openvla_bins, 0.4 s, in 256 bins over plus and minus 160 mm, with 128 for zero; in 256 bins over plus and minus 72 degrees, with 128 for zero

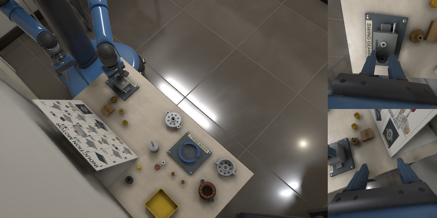R -426 -134 1444, 43 79 44, -84 53 -14, 70. L -224 -155 1471, 9 38 92, -77 62 -18, 31. Base. Camera 2146, -9 -37 -92

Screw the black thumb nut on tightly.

128 128 128 128 128 128 190 128 128 128 120 94 44 85 128 128 128
